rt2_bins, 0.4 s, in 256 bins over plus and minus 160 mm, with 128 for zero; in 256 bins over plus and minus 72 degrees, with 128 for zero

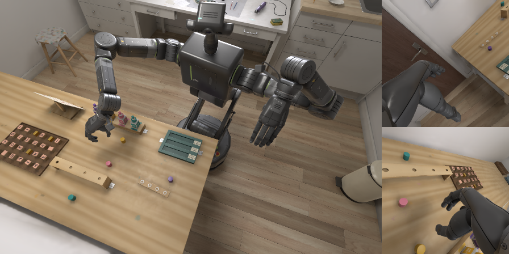R 607 -263 109, -1 1 -100, 76 -65 -2, 42, tips 15 18 124, 24 76 126, 6 76 125, -10 40 66, -22 39 59. L 350 352 335, 0 0 -100, -100 0 0, 96, tips 15 12 123, 21 -106 124, 4 -106 125, -13 -107 122, -28 -104 102. Base. Camera 796 314 901, -48 -26 -84, -50 86 2

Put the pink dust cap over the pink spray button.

0 175 171 95 128 128 128 143 128 128 128 128 128 128 128 128 128 128 128 128 128 128 128 128 129 128 128 128 128 0 128 128 128 128 128 128 128 128 128 128 128 128 128 128 128 128 128 128
